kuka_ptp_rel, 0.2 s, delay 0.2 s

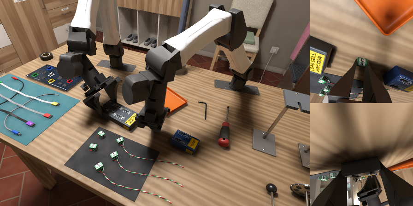R joints 4 7 128 25 50 -60, 378 -195 12, 21 66 -72, -95 32 1, 70. L joints 40 46 63 61 98 37, 416 -1 11, 20 0 -98, 3 100 1, 19. Camera 813 81 481, -73 -16 -67, -25 97 5

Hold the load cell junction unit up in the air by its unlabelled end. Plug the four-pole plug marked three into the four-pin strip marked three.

R: PTP_REL {A1 0.20, A2 -1.11, A3 -1.77, A4 3.73, A5 0.42, A6 -0.10}
R: GRIP(59.5)
L: PTP_REL {A1 0.56, A2 -0.37, A3 -7.78, A4 7.34, A5 0.00, A6 -1.18}
L: GRIP(9.3)
